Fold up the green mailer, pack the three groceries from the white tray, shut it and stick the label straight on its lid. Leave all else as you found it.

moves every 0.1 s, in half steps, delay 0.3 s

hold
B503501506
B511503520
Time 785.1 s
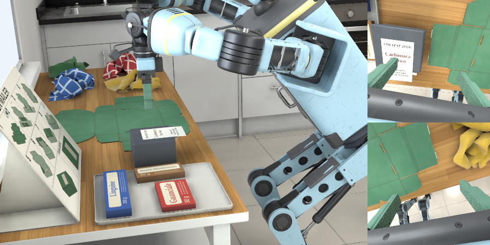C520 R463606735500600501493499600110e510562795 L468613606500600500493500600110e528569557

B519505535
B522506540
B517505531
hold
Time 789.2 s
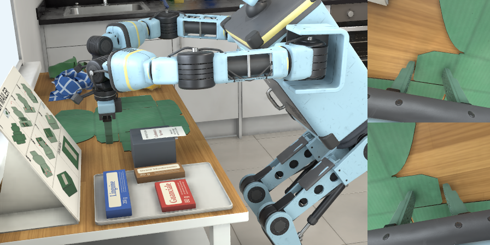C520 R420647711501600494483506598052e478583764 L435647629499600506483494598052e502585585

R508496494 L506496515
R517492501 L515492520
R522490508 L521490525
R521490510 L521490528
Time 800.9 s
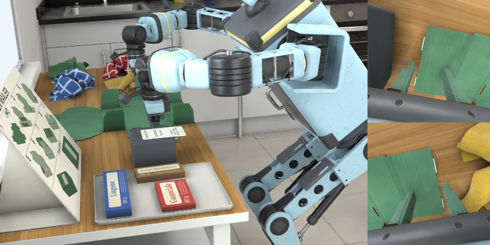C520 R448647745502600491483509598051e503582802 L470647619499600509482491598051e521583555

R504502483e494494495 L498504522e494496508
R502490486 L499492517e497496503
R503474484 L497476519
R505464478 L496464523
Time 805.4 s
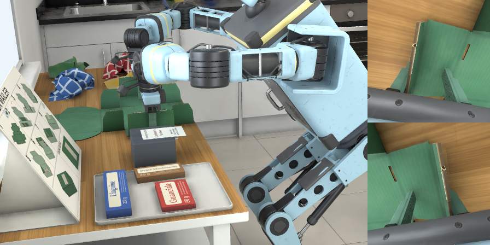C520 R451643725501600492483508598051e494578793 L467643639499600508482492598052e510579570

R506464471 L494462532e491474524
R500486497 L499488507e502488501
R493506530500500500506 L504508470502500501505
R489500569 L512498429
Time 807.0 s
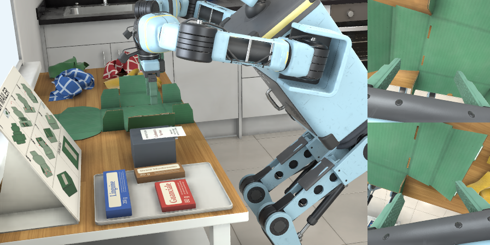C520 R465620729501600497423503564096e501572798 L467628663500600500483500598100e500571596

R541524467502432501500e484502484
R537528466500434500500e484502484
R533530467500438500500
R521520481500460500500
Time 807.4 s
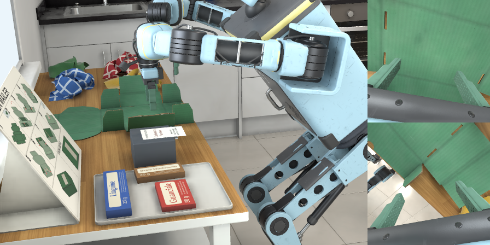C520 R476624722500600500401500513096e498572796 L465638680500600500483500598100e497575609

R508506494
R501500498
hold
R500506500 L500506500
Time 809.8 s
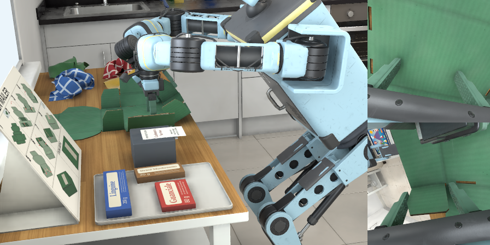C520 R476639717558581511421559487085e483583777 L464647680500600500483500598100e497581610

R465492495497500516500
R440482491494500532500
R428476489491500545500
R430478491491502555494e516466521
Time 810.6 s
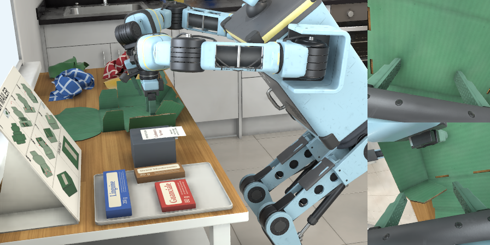C520 R461631714523597504404524484086e485575780 L464647680499600500482500598100e497580610

R448488493497500516500
R445462493
R422464487e482480459
R405488483e472488440
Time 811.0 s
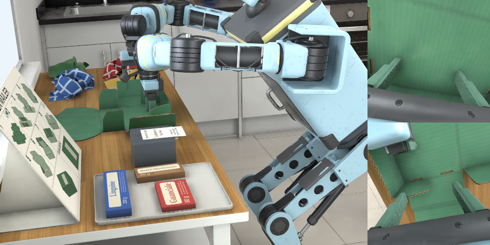C520 R450629712502600500401502483096e486574780 L464647680500600500482500598100e497581610

R402512480
R415526483
R448522490
R478508498
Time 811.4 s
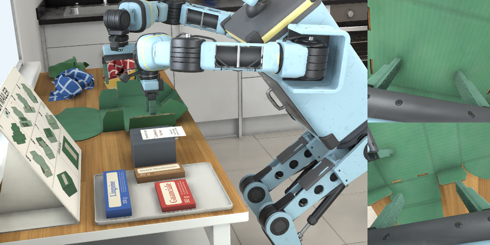C520 R430626709501600500401501483096e481572769 L464647680500600500482500598100e497580610

hold
hold
hold
hold
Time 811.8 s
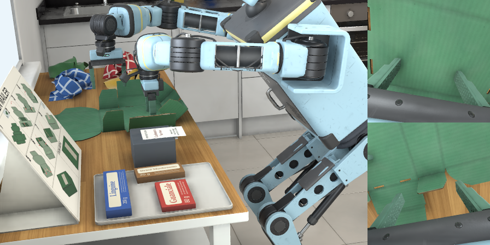C520 R426628708500600500401500483096e479574764 L464647680500600500482500598100e497580610

R497502500
R496504502
hold
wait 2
R493530499
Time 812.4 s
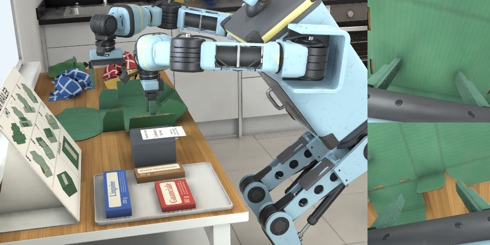C520 R426628708500600500401500483096e479574764 L464647680500600500482500598100e497580610

R488560498500498500500
R487574497501496498500
R487566497498496499460e492526488
R491544498500498500460
R497518500500500500460
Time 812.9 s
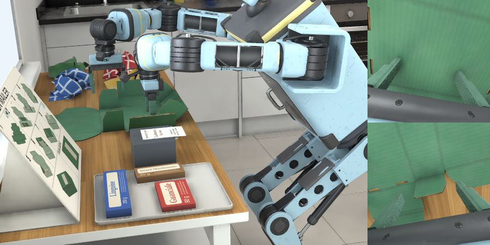C520 R424636708500600500402500482096e478579763 L464647680500600500482500598100e497580610

R500502500500500500472
R496500502
hold
R496500502499500504500
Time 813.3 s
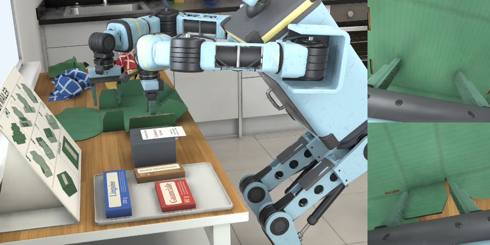C520 R424643707500600500402500481065e477581762 L464647680499600500482500598100e497580610

R500494503496500523500
R502488504491500545500
R506484505488500558500
R509486508489502563500
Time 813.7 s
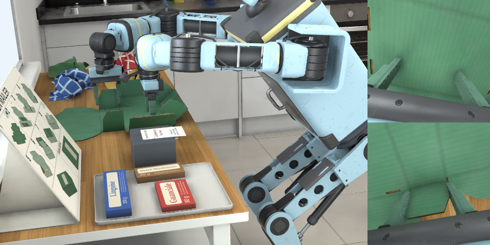C520 R424643707497600500402497481065e478580766 L464647680500600500482500598100e497580610

R512486507487502565500e538492566
R513492506490500546500e530496548
R512500505495498522523e515504523
R506504502e507502511
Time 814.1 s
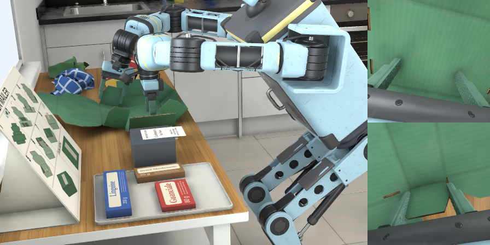C520 R426640708456590492412455483065e486579782 L464647680499600500482500598100e497580610

R503504500
hold
R504506501501500498504
R525498508505500481500
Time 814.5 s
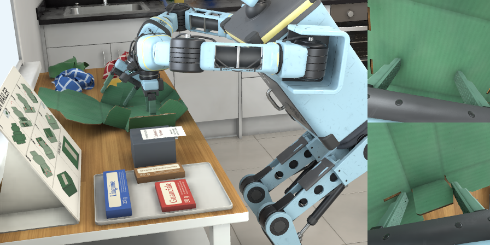C520 R428639708442581488421441484088e488579785 L464647680500600500482500598100e497580610

R554486514509502458500
R564474514513500435500e490480484
R562474513517500418500e477486459 Le499510502
R556478511516498412500
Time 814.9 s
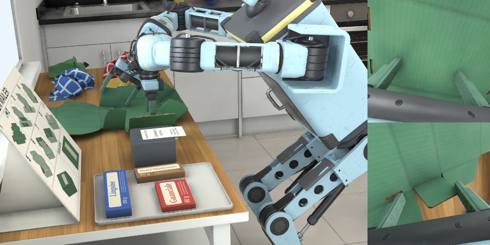C520 R432636710452587491414452483094e488576785 L464647680500600500482500598100e497580610

R553482508517496415516
R555494509513498438500
R561508512507498467500
R559522513503498487500
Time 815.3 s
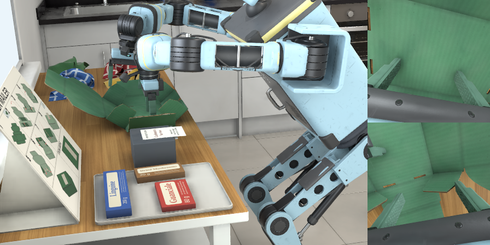C520 R441627712498600499402498481095e483573775 L464647680500600500482500598100e497580610

R549532513501498496500e512508526
R534536510502500501500e512504523
R520534507500500506500
R505532504499500504500
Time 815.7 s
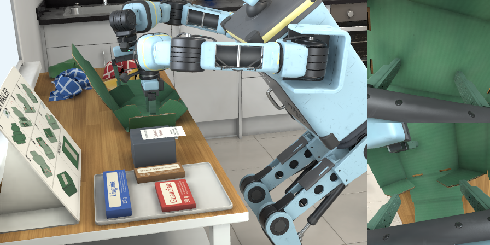C520 R452625713513599502403514481109e485573779 L464647680499600500482500598100e497580610

R490532499500500503481
R481536497499500504500
R478538498498500509460
R478542498498502514500
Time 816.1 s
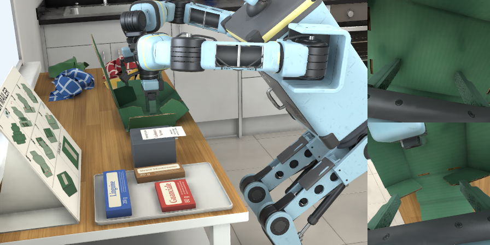C520 R456626714510600501402510480110e487572781 L464647680499600500482500598100e497580610

R481542497499502520462 L501522498500500497460
R488540498499500517500 L497490497500500497460
L492440494500498500460e504464495
L487390487502498501460e509438486
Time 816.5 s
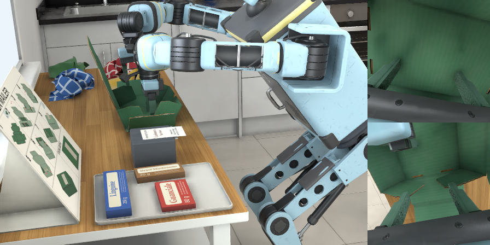C520 R451628713504600501402504481060e486573781 L464647680499600500482500598100e497580610

R500524503500500500500e500506503 L490378478500496500460e514434483
L496404449500498500460e515452458
L505442413500498500460e520470417
L514478384e526488391
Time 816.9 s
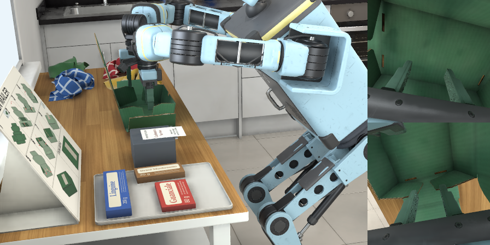C520 R450629713497600499402497481040e487574782 L463632678500600500481500598047e498570608

L516488375e535490386
L519496375e542496391
L519496378e548502396
L516504378504502498500e557512394
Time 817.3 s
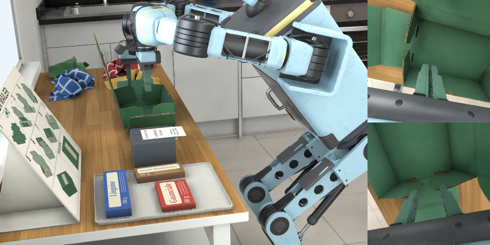C520 R450629713496600499402496480040e487573782 L465620655499600500480500598000e504566587

L512510380513502500500
L509530393519500503500
L506554411519498503500
L502586447514500502500
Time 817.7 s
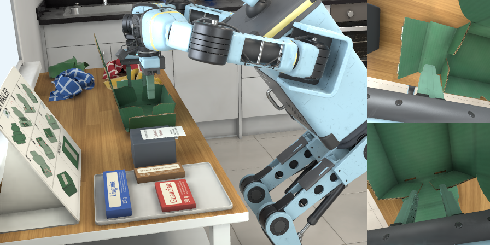C520 R450629713496600499402496480040e487574782 L469620628499600505481495598000e516568564

L497610482509500502500e520552473
L497592500504500501500
L497542503
hold
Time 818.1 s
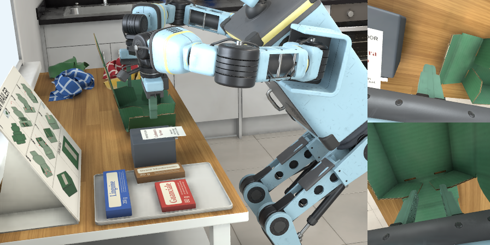C520 R450629713496600499402496480040e487573782 L470637616497599516480484597000e526580551

L497500500
hold
hold
hold
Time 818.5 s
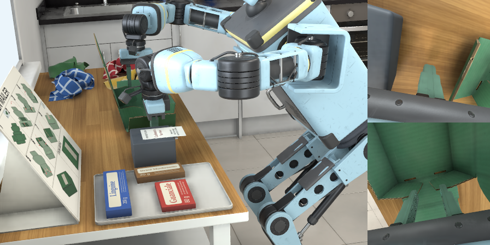C520 R450629713496600499402496480040e487573782 L470642616497599516480483597000e526582551

L496502502
hold
L497502500
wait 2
R502530501501500496487 L497502500
R502536501502500494472
R502540501
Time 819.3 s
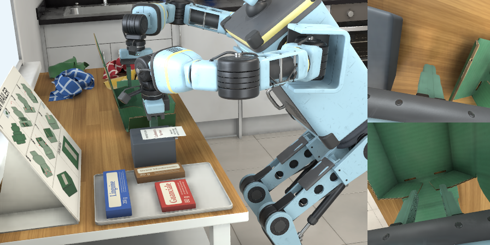C520 R450629713496600499402496480040e487573782 L470642616497599516480483597000e526582551

R499534502501500496500
hold
R497524503
hold
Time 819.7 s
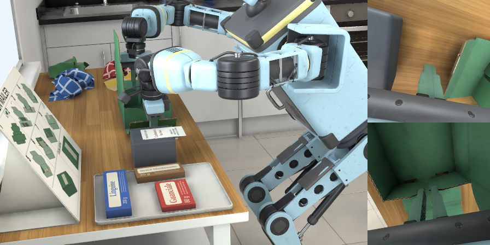C520 R450632713498600500402498480011e487574782 L470642616497599516480483597000e526582551

hold
L490516536507500501500
L485528568512500502500
L482524571512500502500
L485510555512500502500
L489490538509500502500e487498513
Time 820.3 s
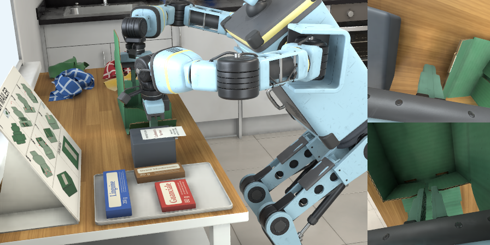C520 R450632713498600499402498480011e487575782 L469645623496598521481479596000e522585554

L494470526509500502500e495484506
L491456529512500502500
L490450536516500503514
L491450539517500504500
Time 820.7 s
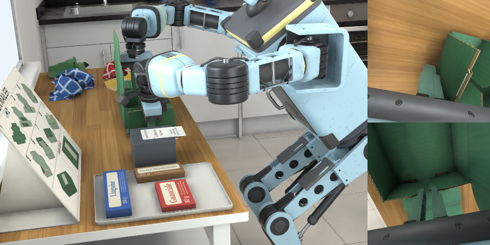C520 R450632713498600499402498480012e487575782 L467644631495596526481473594000e519585557

R499526502501500496500 L491454539522500505540
R499524502 L490466536529498509536
R500524500 L491480532531496513534
L489496535524494515500
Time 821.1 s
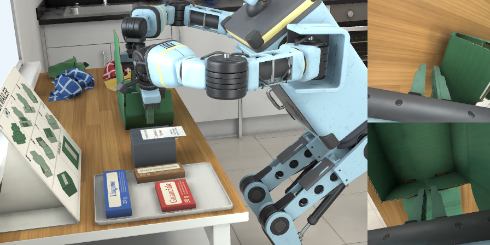C520 R450632713498600499402498480010e487575782 L465632639492592539482460590028e519584558

L488508542514494514494e498510499
L490508543496492515500
L490504543478490513488
L490500543470490514500
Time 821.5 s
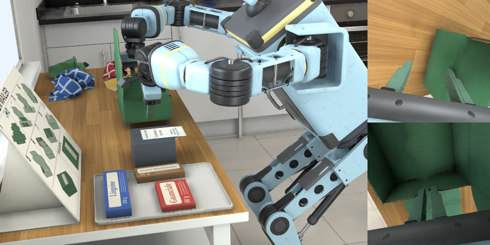C520 R450632713499600499402499480010e487575782 L464630646481582554483443581055e521587555

L493504533467490514500
L492514525462490518500
L493528520455490520500
L494536516449492520500e455462588
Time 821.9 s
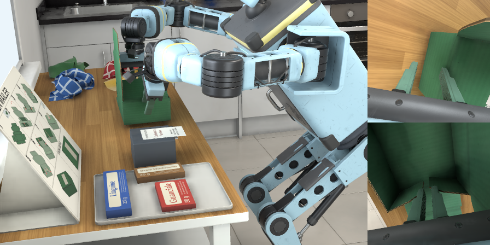C520 R449632713498600499402498481013e486575782 L462630653469588536482458589042e514580564

L496546507447494516495e457468595
L494542498456496512500
L493534489471498507483
L499524483485498503500
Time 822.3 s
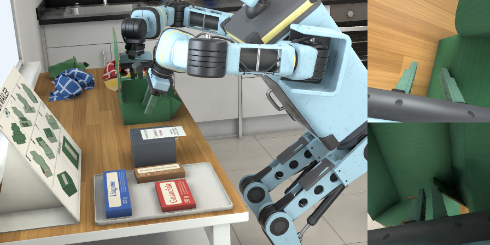C520 R450633713498600500402498480012e487575782 L462635656457590507481483597042e505572581

L502520478493498502486
L501514483
hold
hold
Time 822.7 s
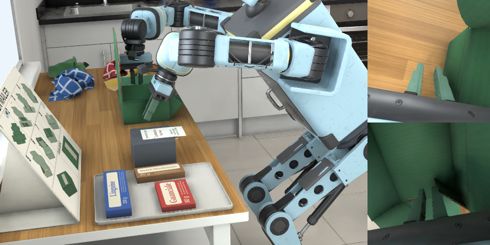C520 R450634713498600499402498480012e487575782 L462641654453588491480499598013e503572585

L498510496
L497522495
L497538495
L498544493
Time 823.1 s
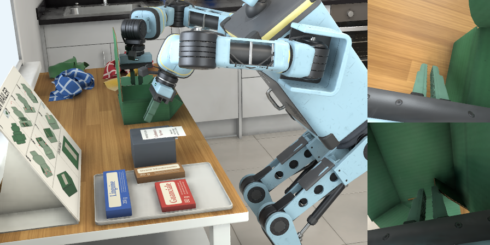C520 R450634713498600499402498480012e486575782 L462642653453588492480499598008e503573584

L498546490
L497544487
hold
L497530485
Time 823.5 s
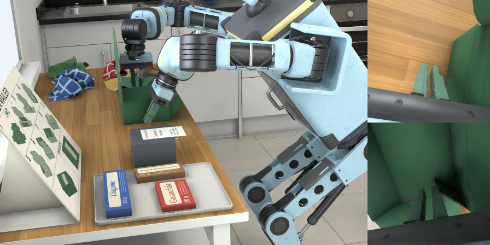C520 R450634713498600499402498480012e486575782 L462644654453588496480494598008e503575583

L496520483
L496520483
hold
hold
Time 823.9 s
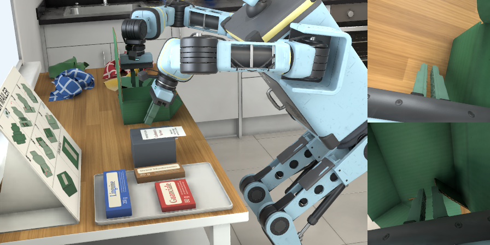C520 R450634713498600499402498480012e486575782 L462644654454589496480494598008e503576583

R499486507501504496500
R497462516501506496540
R501448527501504498540
R508452538501502498540e522480526
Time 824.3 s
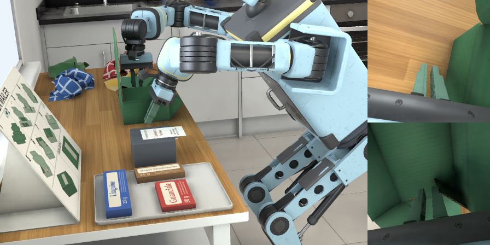C520 R450634713499600500402499481012e487575782 L462644654454588495480495598008e503575583

R515470547500500500540e530488539
R520488551500500500540e534498544 Le494498513
R513500534501500498540
R503502513501500498539
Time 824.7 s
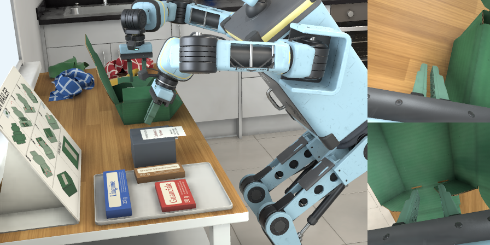C520 R452623721500600500401500483057e491572788 L462644654454588495480495598008e503575583

hold
hold
R483508496502500486495
R471514491503500474500
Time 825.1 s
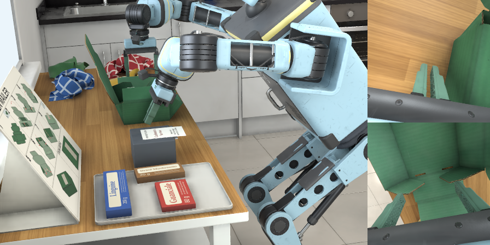C520 R454623726500600500401500483110e494572791 L462644654454588495480495598008e504574583

R478518492504500477500 L496524489
R494520498503500487500
R512516502502500491500
R525516505501500490500
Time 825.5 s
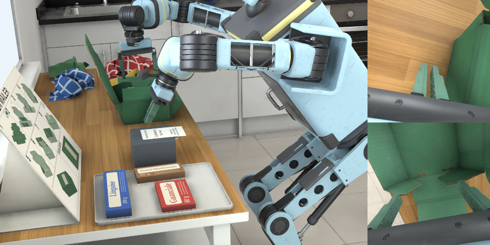C520 R450625725513599502402513483105e489573785 L462644654454588495480495598008e504574583

R530522507502500488500
R526524506
R517526504500500503500
R506526502498500512500
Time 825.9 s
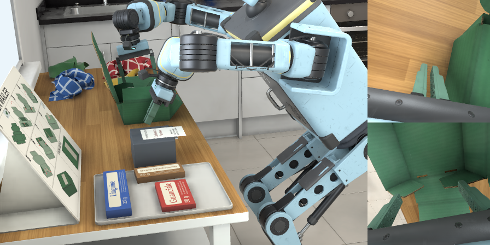C520 R454626725518598503403518484104e490574786 L462643654453588495480495598008e503574583

R493522499e505502507
R483520499501500498483e495498493
R477524496500500500500
R474528497499500504466
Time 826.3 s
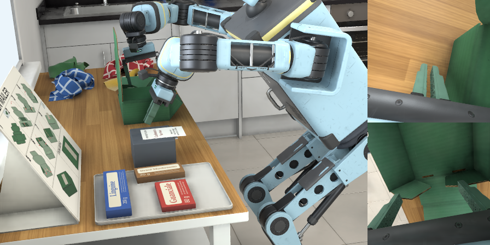C520 R457628726513599502402513483105e492575789 L462643654453588495480495598008e503574583

R476534498498500514500
R480536499496500523476
R489534501496500517500
hold
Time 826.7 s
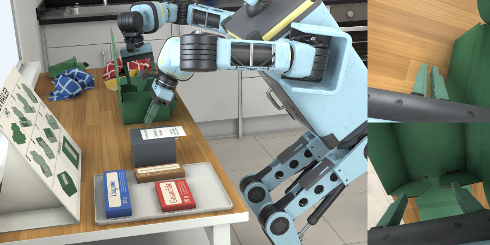C520 R451629725508600501402508483068e491574788 L462644654453588494480496598008e503574584

R502526501502500501500
hold
hold
hold
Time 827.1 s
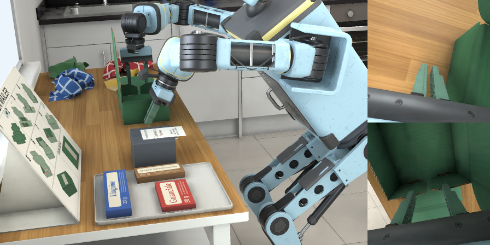C520 R450630724500600499401500483049e492575789 L462644654453588494480496598008e503574584

hold
hold
hold
hold
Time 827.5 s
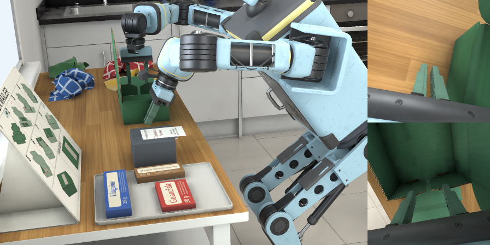C520 R450630724500600500401500483049e492575789 L462644654453588494480496598008e503574584

hold
hold
hold
hold
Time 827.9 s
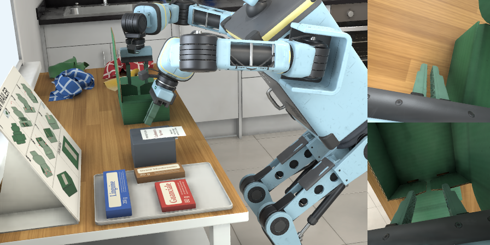C520 R450630724500600500401500483049e492575789 L462644653453588494480496598008e503574584

hold
hold
hold
hold
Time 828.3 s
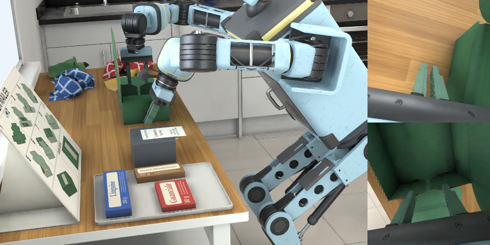C520 R450630724500600500401500483049e492575789 L462644653453588494480496598008e503574584

hold
hold
hold
hold
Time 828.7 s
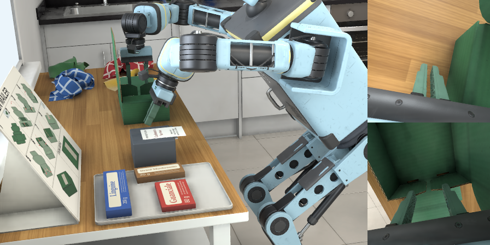C520 R450630724500600500401500483049e492575789 L462644653453588494480496598008e503574584

hold
L497488497509504486500
L499456502529510472506
L495432503543510468500
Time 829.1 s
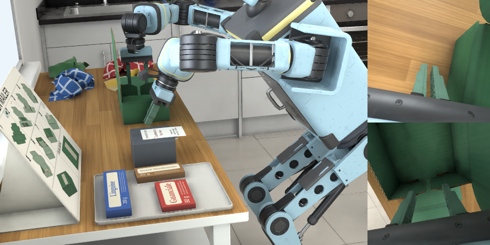C520 R450630724500600500401500483049e492575789 L462644653453588494480497598008e503574584

L497428503548510467530
L497436503550512471500
L495446506551514477530
L492464519540510487500e513530475
